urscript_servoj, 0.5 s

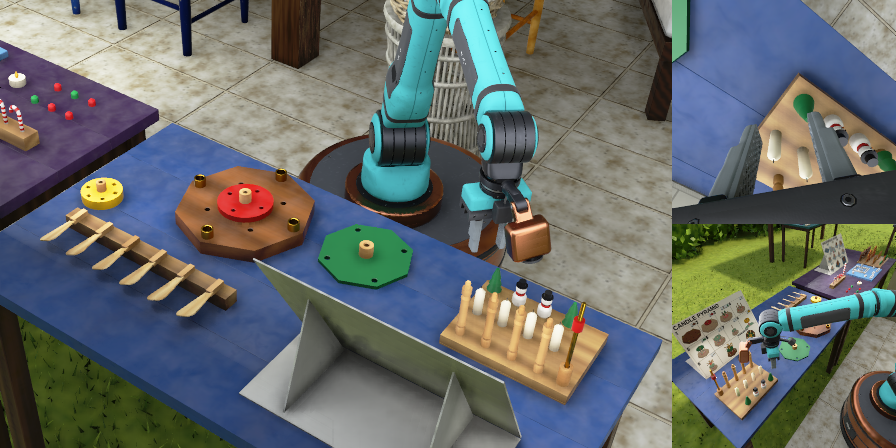R joints -41 16 86 0 79 -7, 635 488 131, 0 -1 -100, -74 68 -1, 41. Camera 1942 958 1230, -67 -40 -62, -54 84 5
servoj([-0.7069, 0.2729, 1.4923, -0.0067, 1.3763, -0.1216])
rq_move(160)

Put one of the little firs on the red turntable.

servoj([-0.7343, 0.3030, 1.5028, 0.0019, 1.3291, -0.1604])
